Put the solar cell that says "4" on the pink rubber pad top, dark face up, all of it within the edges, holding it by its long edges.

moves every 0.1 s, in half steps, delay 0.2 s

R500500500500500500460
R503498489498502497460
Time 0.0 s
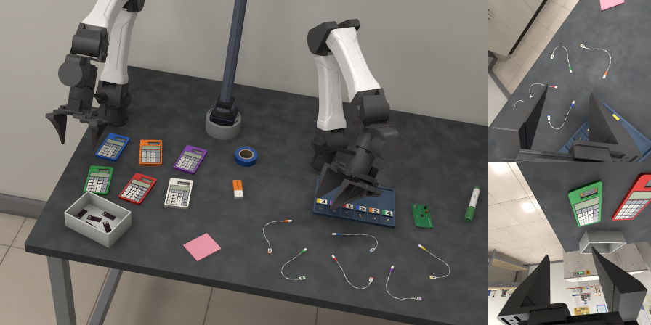C541 R419782577488578439599504485075 L569784541468581450472542586075

R509492472493506492460
R521490450492508486463
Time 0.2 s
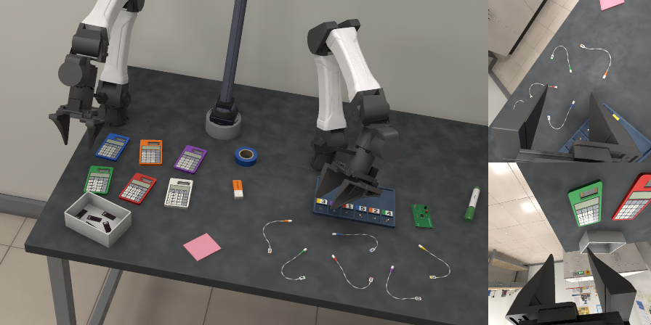C541 R419782577488578439599504485048 L569784541468581450472542586075

R537488426488512477500
R552490404489514469500
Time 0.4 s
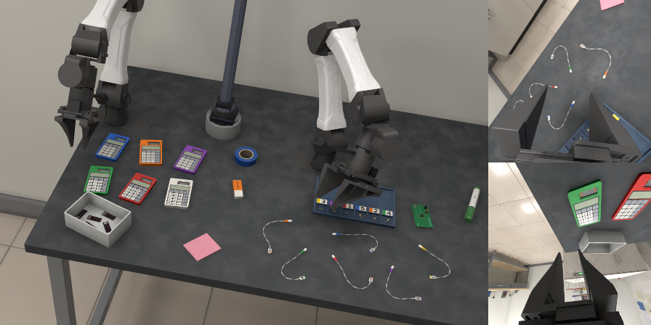C541 R419783576488579439599503485020 L569784541468581450472542586075

R563494388491518461500
R574496374494522455500
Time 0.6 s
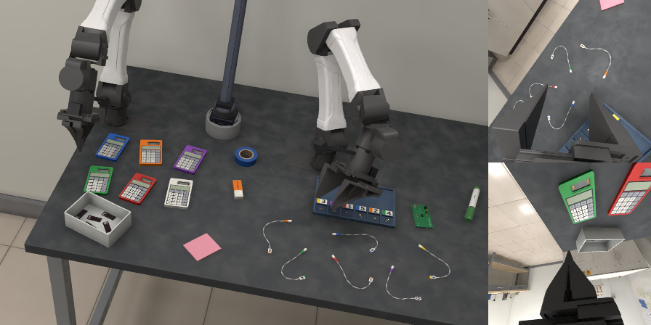C541 R421782572491578439599499483000 L569784541468581450472542586075

R580500366495524449500
R582504365497526448500
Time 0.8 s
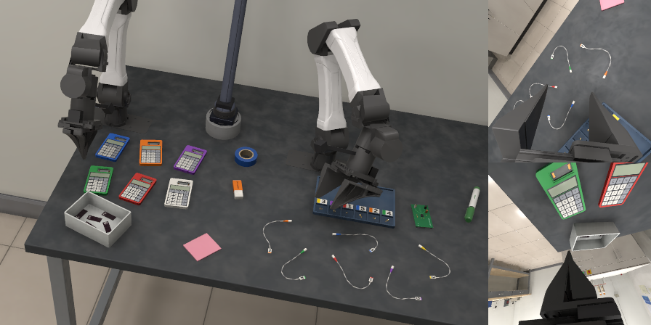C541 R426783564495579438598491480000 L569784541468581450472542586075

R582510369500526449500
R575510383501524455500
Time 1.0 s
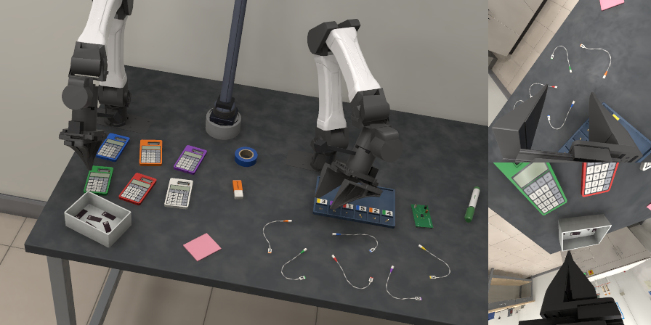C541 R431783555500579439595481476000 L569784541468581450472542586075

R564510401502522461500
R550506424502518468500
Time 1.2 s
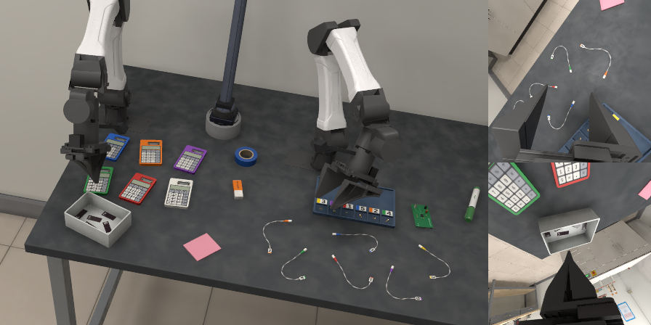C541 R437785545506579439591471471000 L569784541468581450472542586075

R537504445502514476500
R527500463500510481500
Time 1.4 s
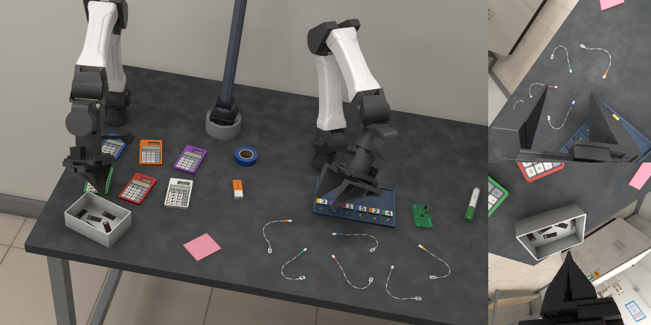C541 R441786538510579440587464467000 L569784541468581450472542586075

R518500475
R513498483
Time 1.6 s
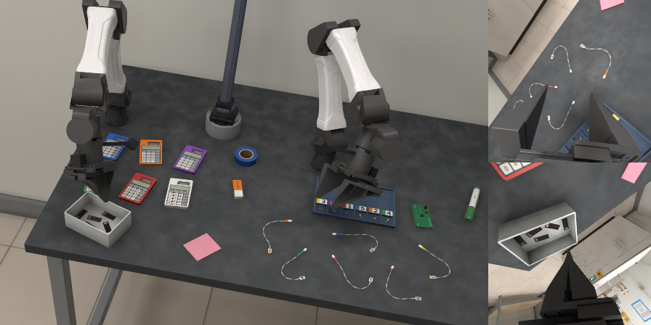C541 R444786534512579440584460464000 L569784541468581450472542586075

hold
R507498491500502496500
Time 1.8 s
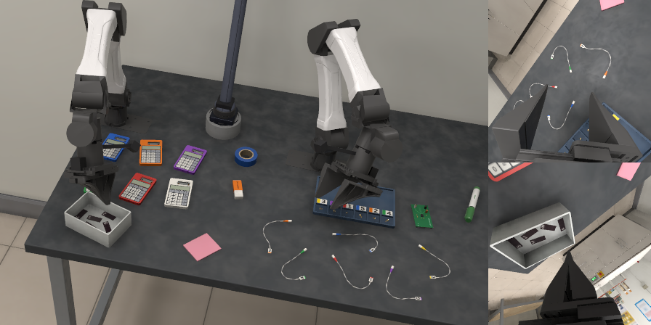C541 R445786533513579440582458462000 L569784541468581450472542586075

hold
hold
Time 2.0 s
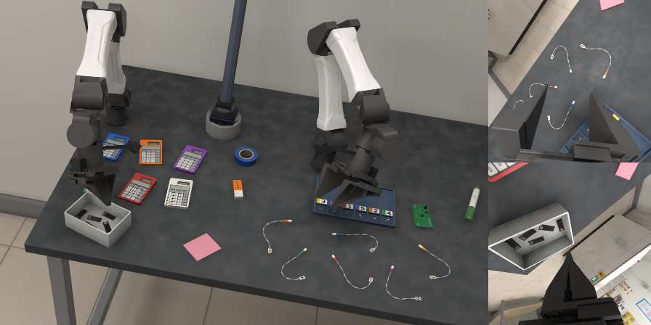C541 R445787532514579440582457462000 L569784541468581450472542586075

R504504495
R501512495502502499500
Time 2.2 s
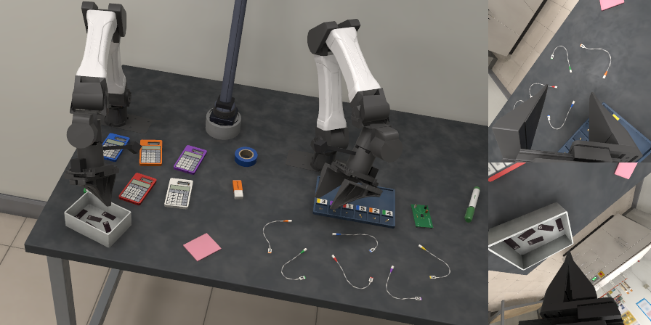C541 R445786532514579440582457462000 L569784541468581450472542586075

R501522495504502500500
R499530494507502503500
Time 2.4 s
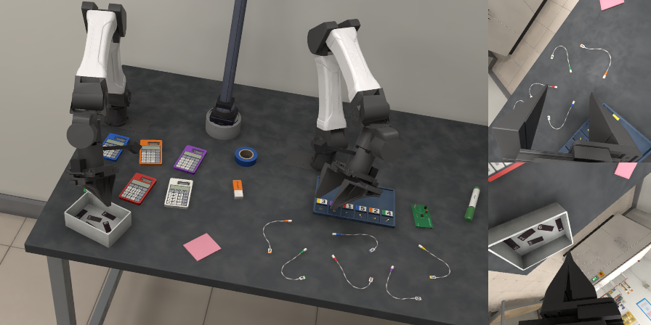C541 R445787532514579440582457462000 L569784541468581450472542586075

R499534494507502503500
R498534492507502503500
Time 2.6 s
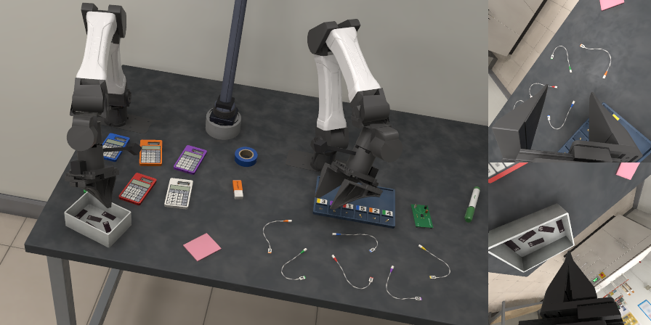C541 R445788532514580441582457461000 L569784541468581450472542586075

R499532494507500503500
R499532494507500503500
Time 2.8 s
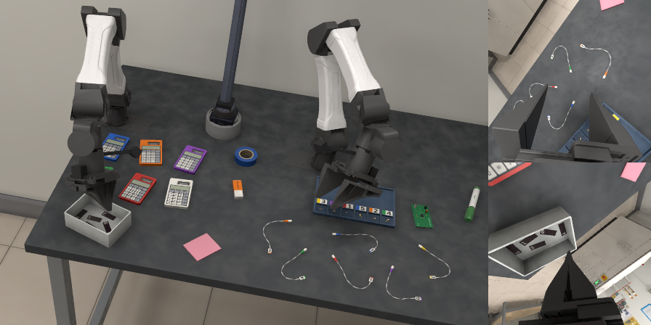C541 R445791532513581443582459460000 L569784541468581450472542586075

R499528494507500503500
R499524494
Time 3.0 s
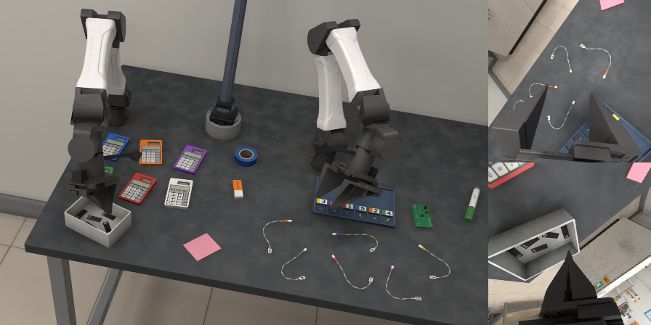C541 R445794532513583445582460459000 L569784541468581450472542586075

R500518496
hold
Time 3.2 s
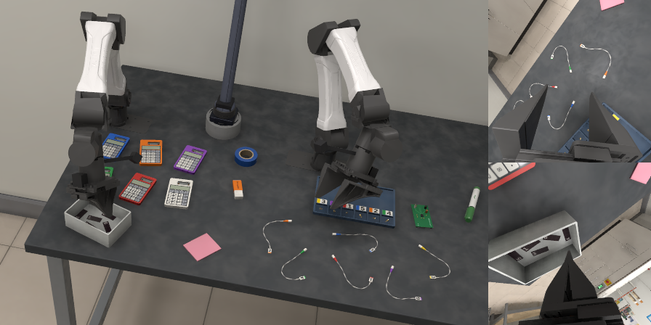C541 R446796532512584447582461458000 L569784541468581450472542586075

hold
hold
